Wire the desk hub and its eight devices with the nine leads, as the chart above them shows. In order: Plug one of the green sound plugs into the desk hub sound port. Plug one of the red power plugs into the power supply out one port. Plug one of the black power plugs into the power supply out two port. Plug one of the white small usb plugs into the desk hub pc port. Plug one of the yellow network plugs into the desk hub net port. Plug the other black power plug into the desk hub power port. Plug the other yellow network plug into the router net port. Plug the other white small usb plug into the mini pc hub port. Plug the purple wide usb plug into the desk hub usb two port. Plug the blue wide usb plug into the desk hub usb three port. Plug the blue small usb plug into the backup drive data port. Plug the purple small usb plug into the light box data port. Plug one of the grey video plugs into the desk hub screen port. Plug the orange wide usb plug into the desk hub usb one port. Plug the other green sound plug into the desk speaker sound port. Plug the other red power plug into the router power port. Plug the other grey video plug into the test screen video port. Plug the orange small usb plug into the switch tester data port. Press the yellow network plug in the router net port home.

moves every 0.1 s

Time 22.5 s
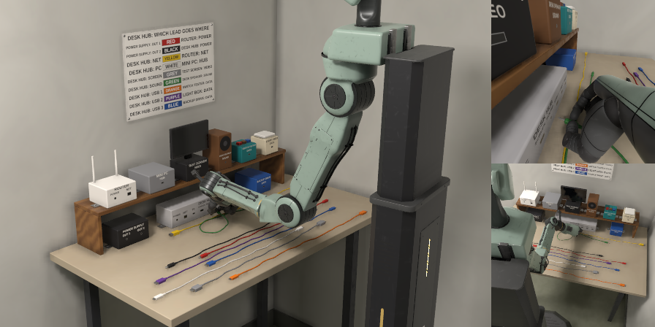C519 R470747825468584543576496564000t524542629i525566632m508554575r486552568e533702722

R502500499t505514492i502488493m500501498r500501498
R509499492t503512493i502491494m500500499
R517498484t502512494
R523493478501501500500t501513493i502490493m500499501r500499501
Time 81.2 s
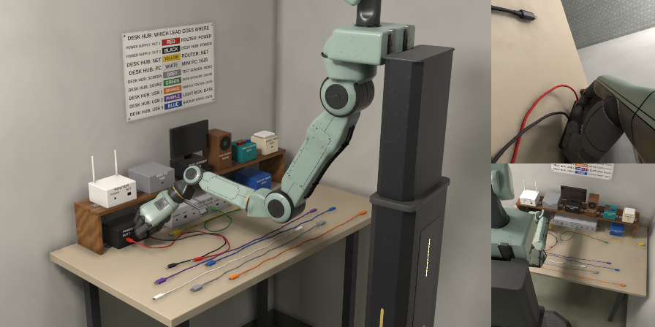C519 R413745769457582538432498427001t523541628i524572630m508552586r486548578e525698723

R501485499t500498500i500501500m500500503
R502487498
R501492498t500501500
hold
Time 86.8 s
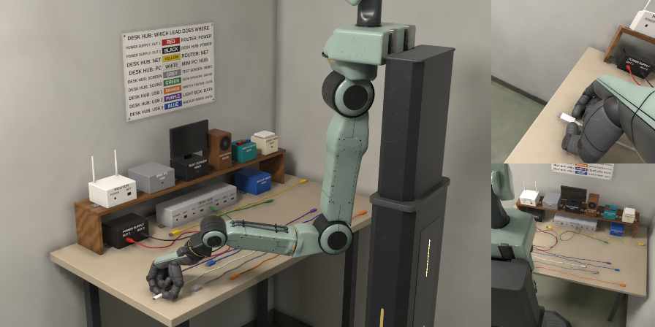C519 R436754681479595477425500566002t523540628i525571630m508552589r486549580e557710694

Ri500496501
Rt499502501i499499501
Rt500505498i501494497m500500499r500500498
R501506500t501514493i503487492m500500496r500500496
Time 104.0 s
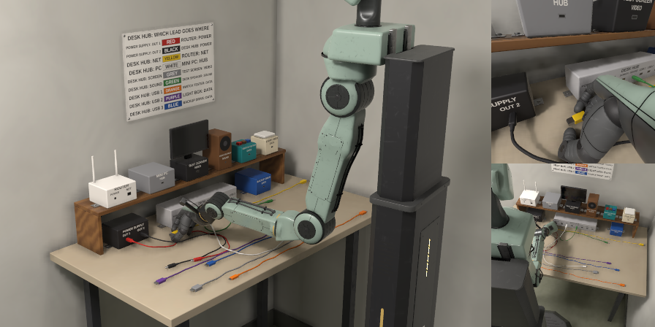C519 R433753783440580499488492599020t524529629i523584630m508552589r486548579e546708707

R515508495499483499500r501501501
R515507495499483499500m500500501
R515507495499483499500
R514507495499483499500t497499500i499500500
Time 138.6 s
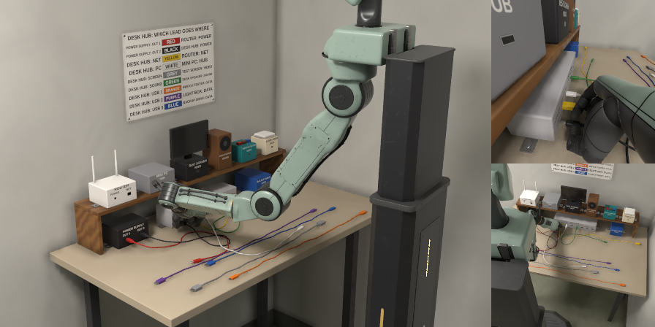C519 R441748800470585544579496561000t516541629i525564632m508555575r486552567e514694718

R494501508t509525485i505477483
R493501508499499500500
R492501509499499500500
hold
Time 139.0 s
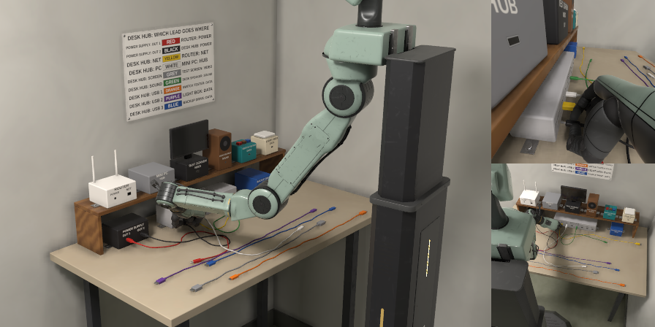C519 R441748800472585545581496559000t517541629i525565632m508555575r486552567e512693719

hold
hold
R496502506
R499502503499496500500
R502502501499496500500
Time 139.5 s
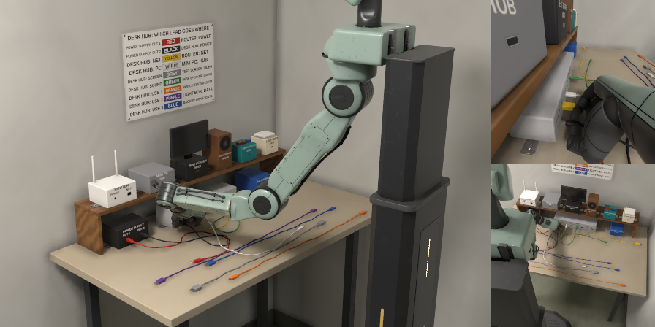C519 R441748800471585545580496559000t517541629i525565632m508555575r486552567e513694718

R503502500
R503501500499498500500
hold
hold
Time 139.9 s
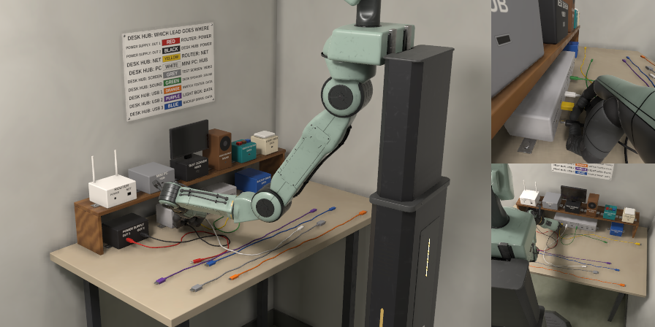C519 R442748799470585544579496561000t517541629i525564632m508555575r486552567e515695718

hold
R509500491500498500500
R517498480500495500500
R516494474500490501500
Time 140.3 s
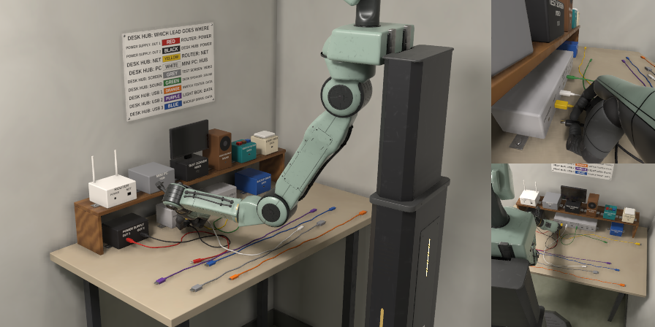C519 R445748795469585542577496564000t517541629i525565632m508555575r486552567e521699714

R511490473501485501500
R508489474501482500500
R505490475501481500500
R503493476502481500500
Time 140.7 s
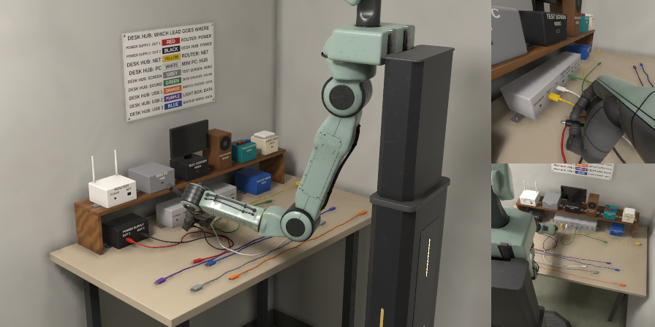C519 R449743783459585534558496581000t517541629i525565632m508555575r486552567e537706706

R504496476502481501500
R504500476501481501500
R504504477501482501500
R503507477501482501500
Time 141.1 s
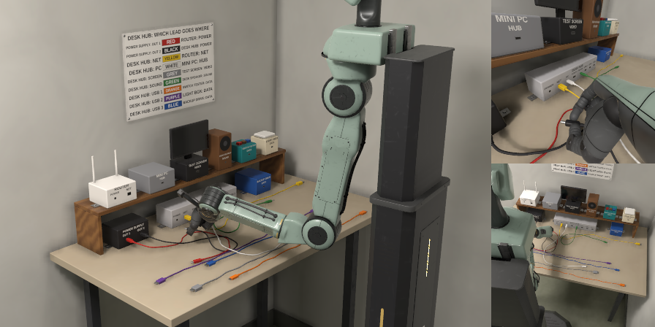C519 R450743772450584523533494594000t517541629i525565632m508555575r486552567e552709700

R503510477501481501500
R504514479500483501500
R504518483500487501500
R502519490500492501500
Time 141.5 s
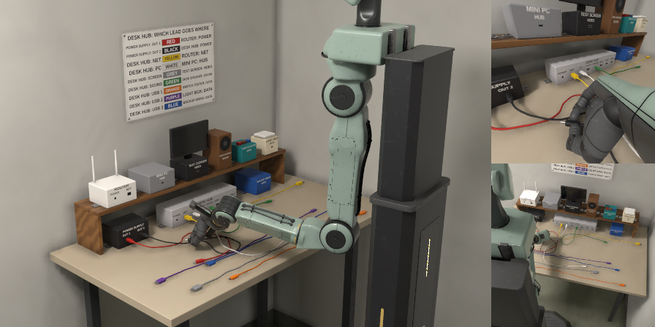C519 R451749763445583510509493599000t517541629i525565632m508555575r486552567e564710696

R500517497
R500510500t508524487i505477484
R501504500500500500500t507520490i504481487m500500499r500501499
Rt506518491i503482488
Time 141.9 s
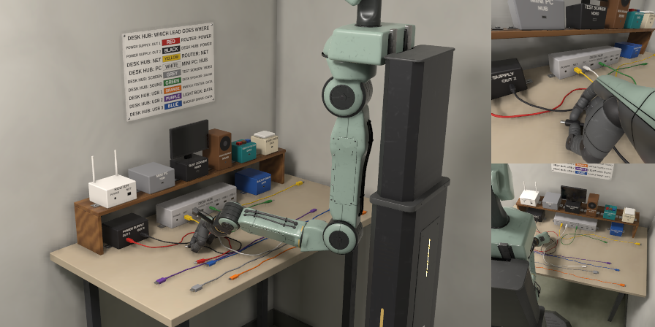C519 R451752762444583509506493600000t518542629i525565633m508555575r486552567e565710695

Rt506520490i504480486
Rt505516492i503484489m500500501r500500501
Rt501506498i500494497
Rt499500500i499500500m500500501r500499500
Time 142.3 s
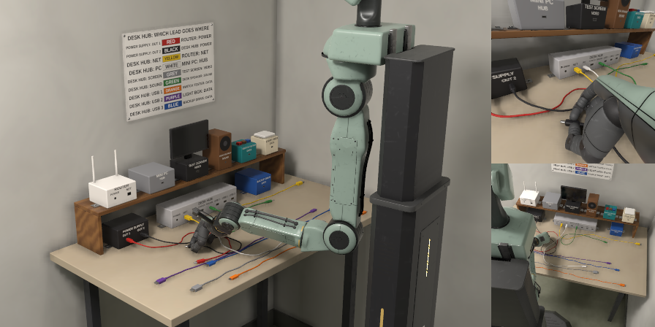C519 R451752762444583509506493600000t519541629i525565632m508555575r486552567e565710695

Rt499499500i499501500m500500499
Rt500498500i500501500m500500499r500500499
hold
Rt500495501i500502500
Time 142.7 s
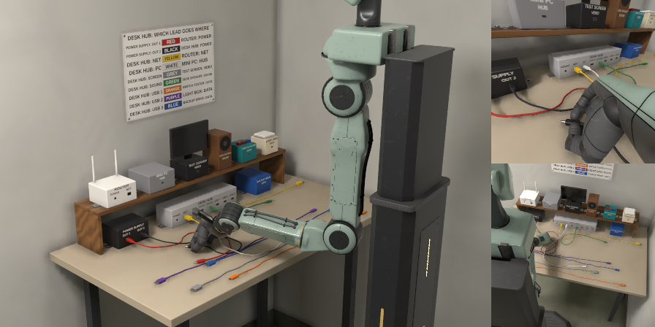C519 R451753762444583509506493600001t519541628i524568633m508555574r486552566e565710695

Rt500491501i499508498m500499504r500498504
Rt502490502i499510497m500497508r500498506
Rt502491502i499506498m500498510r500500508
Rt503494502i500501500m500499509r501499507
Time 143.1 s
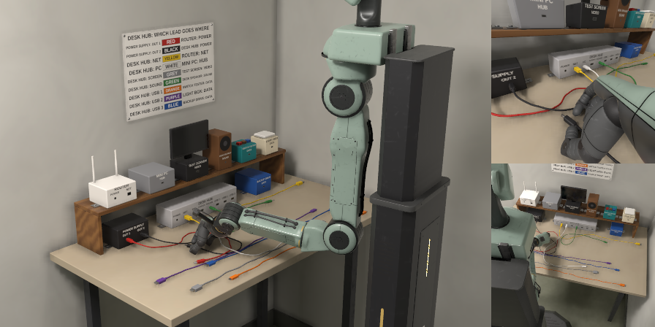C519 R451753762444583509506493600012t522533628i523576630m508552584r486551573e565710695

Rm500501507r501499506
R500500500r500498505
R500493500i500499500r500499503
R499484500t499500500
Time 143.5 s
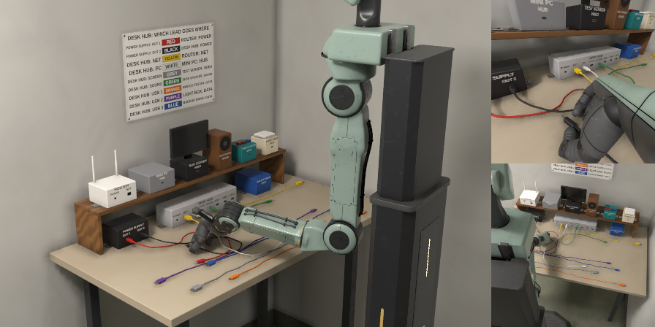C519 R452751762445583509506493600015t523530629i524575631m508553589r486549579e565710695

R500480500t499504500
R500482500t499506500
R500489501t500505500m500500501
Rt500504500
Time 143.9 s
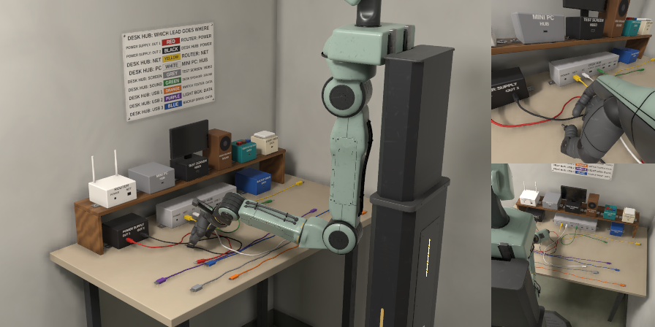C519 R452744762445583509506493600009t522536629i524575631m508553589r487548579e565710695

hold
hold
R510497500
R520496501
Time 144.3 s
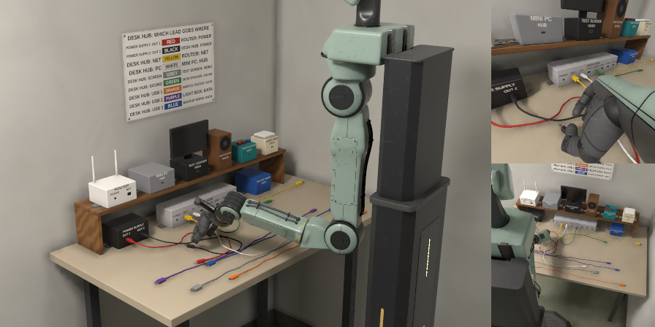C519 R454744762445583509506493600007t522537629i524575631m508553590r487548579e566710695

R523499501
R520503501
R512504501
hold
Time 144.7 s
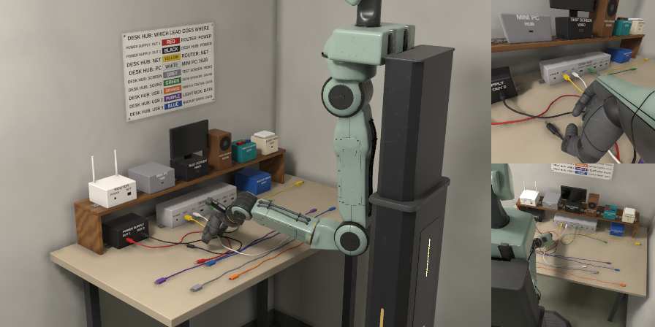C519 R461744762444583509506493600007t522537629i524575631m508553590r487548579e573709691

hold
hold
R500499498500505500500
R499498495500510500500
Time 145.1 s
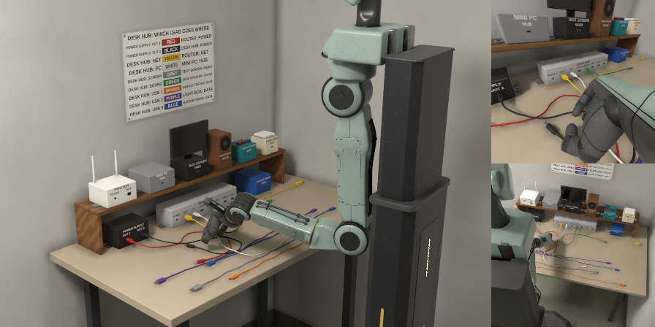C519 R461744762445583512511493599007t522537629i524575631m508553590r487548579e573709692

R498499493500513500500
R498499493500515500500
R497499493500516500500
R497500493500516499500
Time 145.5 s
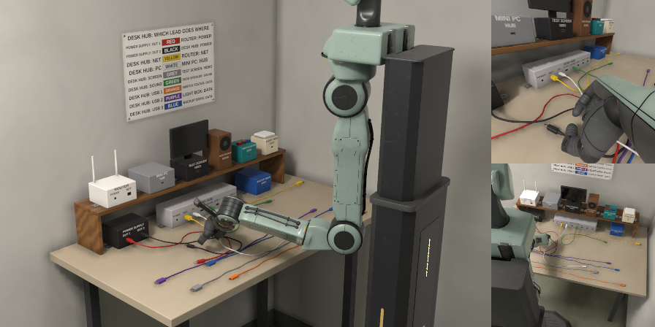C519 R461744759449582525534493594007t522537629i524575631m508553590r487548579e567710695

R497501493499516499500
R498502493499516500500
R498502494500514500500
R498501496500510499500
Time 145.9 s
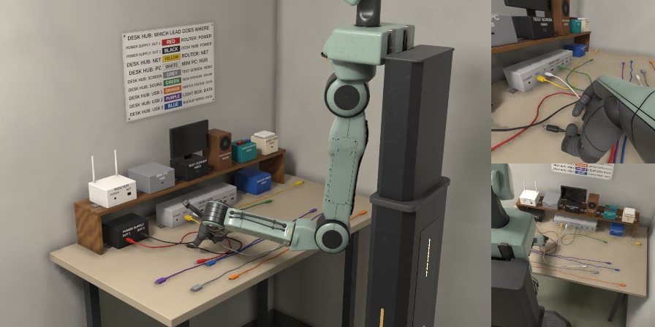C519 R460744757455582535554493584007t522537629i524575631m508553590r487548579e558710697

R499501498499505499500
hold
hold
R500499500500500500500
R498500501
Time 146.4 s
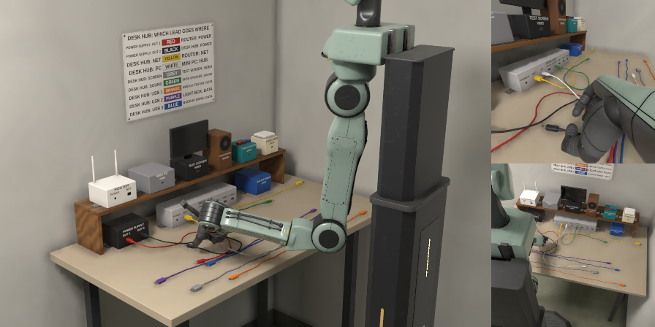C519 R460744757457583536556493583007t522537629i524575631m508553590r487548579e555710697

R489506505
R481512510500501500500
R481515511
R484516508
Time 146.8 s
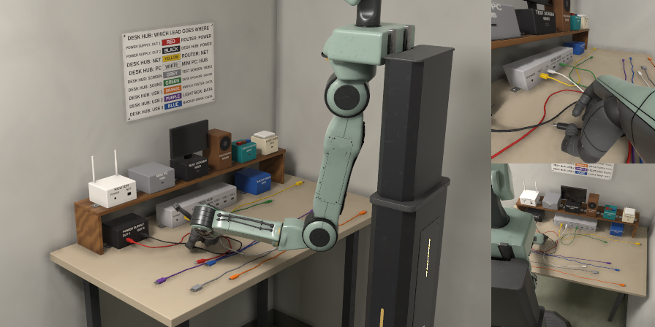C519 R454749760457583537557493582007t522537629i524575631m508553590r487548579e548709698

R491515504
R498513501
R500507500
hold
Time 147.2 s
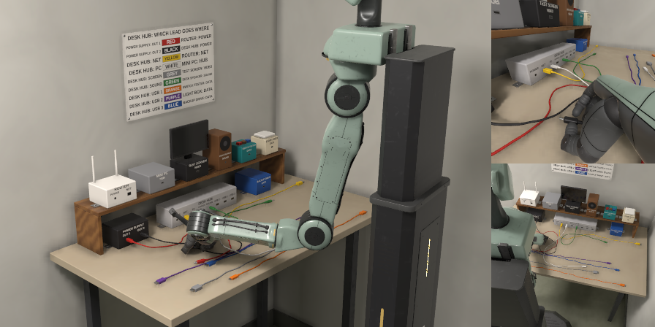C519 R451753761457582537557493582006t524539628i524575631m508553590r487548579e546708699

Rt498499501
Rt497499501r500500501
Rt498498501i500498500
Rt498502501i501495500
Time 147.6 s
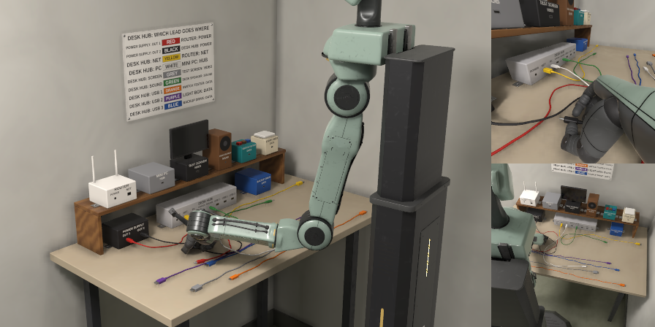C519 R451753761457583536557494582005t524539628i524575631m508553590r487548580e546708699

Ri501495500
Rt499503501i501495500
Rt498503501i500495500
Ri500495500
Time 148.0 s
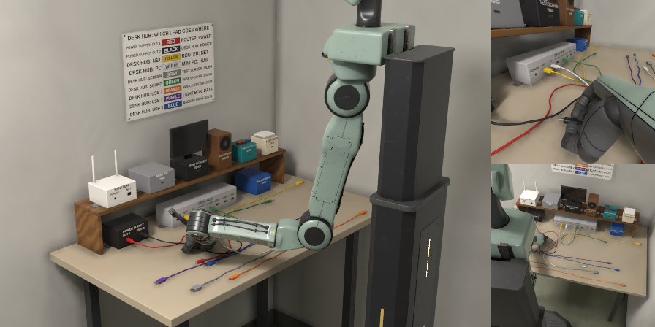C519 R451753761457583536557494582001t524541628i525569631m508553590r487548580e546708699

Rt499502499i501495497m500500499r500500499
Rt500512494i503487492m500500497r500500497
Rt501521489i504480486m500499496r500500496
Rt501523488i504478486m500500496
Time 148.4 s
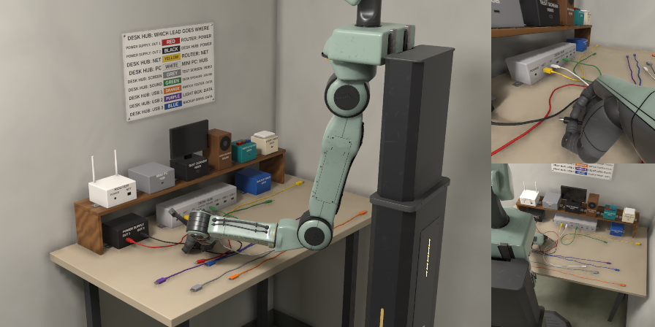C519 R451753761457583536557493582000t524542628i526566630m508553587r486549577e546708699

R501503501m500500496r500500496
R501497501i504478485m500500496
R501490500t502524487m500500496r500500497
R500485500t502522488i504479485m500500496r500501497
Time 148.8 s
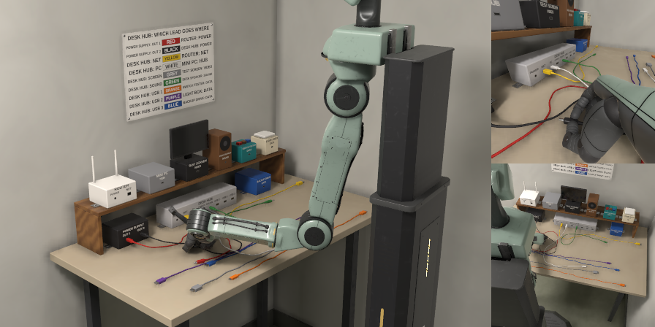C519 R451751761457583536557493582000t523542628i525567631m508553582r487549573e546708699

R500485500t502518491i504482489m500500496r500501497
R500491500t501514493i503486491m500500496r500501497
Rt500511495i502488493m500500497r500501497
Rm500501497r500501497
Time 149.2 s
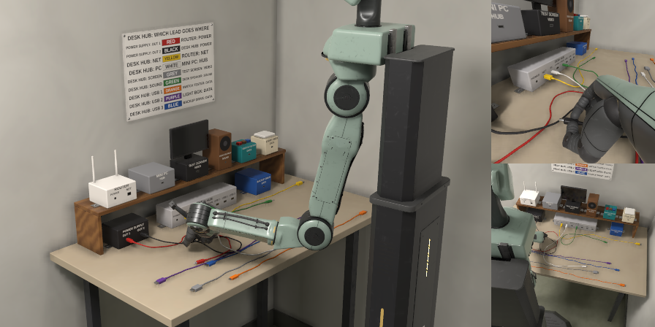C519 R451747761457583536557493582000t523542629i524567632m508553577r486550569e546708699

Rr500501498
R500499502
R499494512500503500500
R497488524499507499500
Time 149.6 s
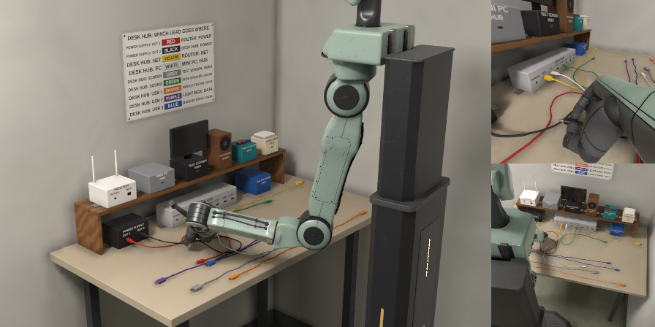C519 R451746763458583537558493581000t523542629i524567632m508554575r486551568e545708699

R496485535498509499500
R496486542498510499500t501512494i503487492m500501501r500501500
R495492545498511499500
R494500545498511500500t501515493i502485491
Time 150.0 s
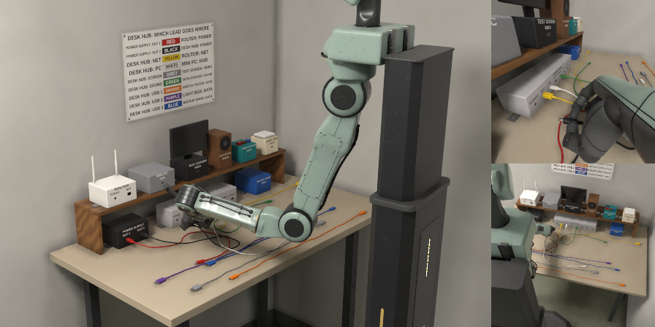C519 R449741781465584540570495572000t523542629i528566631m508554576r486552567e532704706

R490507538498509500500t502517491i500484489
R487512529499505499500t502519490i500482488
R486513521500502500500t503521488i502480486
R488512514t504523486i505477484
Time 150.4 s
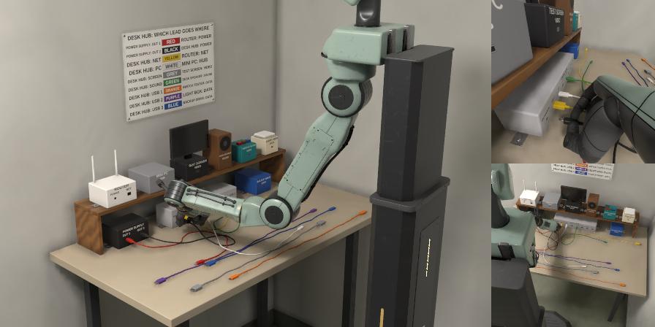C519 R444746795469585542576496565000t522542629i525566632m508555576r486552568e520698714

R493507507500500500500
hold
Rt504522487i505479485
Rt503518490i504482488m500500498r500500499
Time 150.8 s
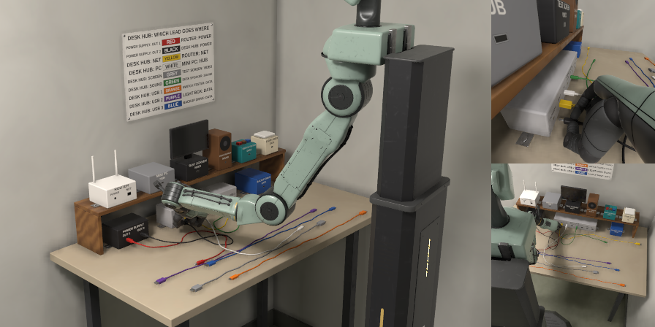C519 R442747797469585542576496565000t522542629i525566632m508555576r486552568e518697716

Rt503514493i503486491r500501498
Rt502511495i502489493
Rr499500500
R498499501m500500501r500499501
